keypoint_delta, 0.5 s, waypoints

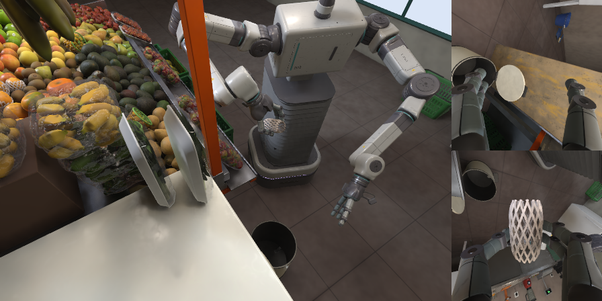R 155 665 634, 54 84 0, 54 -34 77, 43, tips 0 -32 145, 12 29 146, -12 27 147. L 399 924 383, -48 60 -64, -26 -80 -55, 126, tips 0 75 146, 12 -74 147, -12 -74 147. Camera 1674, -3 79 62, 100 4 0

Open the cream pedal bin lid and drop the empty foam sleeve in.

R547665557579428470554431450t500508498i500492498m500494499 L500500500t500501500
